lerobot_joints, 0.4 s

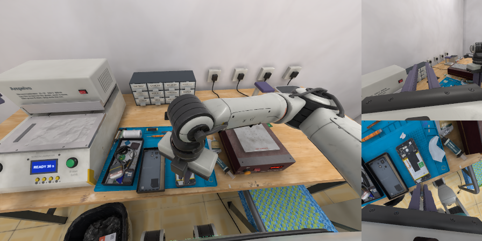R joints 81 19 -80 125 -93 100 140, 288 -31 92, 0 1 -100, -56 -83 -1, 9. L joints 57 129 -72 126 30 47 -115, 377 345 354, 73 -68 1, -68 -73 0, 24. Torso joints 267. Base. Head -5 46. Camera 150 -7 488, 70 -6 -72, -9 -100 0
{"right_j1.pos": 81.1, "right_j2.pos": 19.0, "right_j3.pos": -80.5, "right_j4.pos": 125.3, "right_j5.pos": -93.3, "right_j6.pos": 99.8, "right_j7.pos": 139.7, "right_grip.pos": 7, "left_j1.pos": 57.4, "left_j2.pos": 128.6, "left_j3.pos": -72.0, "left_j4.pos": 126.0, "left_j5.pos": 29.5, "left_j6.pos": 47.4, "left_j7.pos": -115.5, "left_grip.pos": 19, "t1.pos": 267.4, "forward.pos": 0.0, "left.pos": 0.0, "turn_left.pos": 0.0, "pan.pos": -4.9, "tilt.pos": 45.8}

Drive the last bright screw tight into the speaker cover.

{"right_j1.pos": 81.5, "right_j2.pos": 18.8, "right_j3.pos": -80.5, "right_j4.pos": 125.1, "right_j5.pos": -92.9, "right_j6.pos": 99.7, "right_j7.pos": 127.8, "right_grip.pos": 0, "left_j1.pos": 57.4, "left_j2.pos": 128.6, "left_j3.pos": -72.0, "left_j4.pos": 126.0, "left_j5.pos": 29.5, "left_j6.pos": 47.4, "left_j7.pos": -115.5, "left_grip.pos": 19, "t1.pos": 267.3, "forward.pos": 0.0, "left.pos": 0.0, "turn_left.pos": 0.0, "pan.pos": -4.9, "tilt.pos": 45.7}
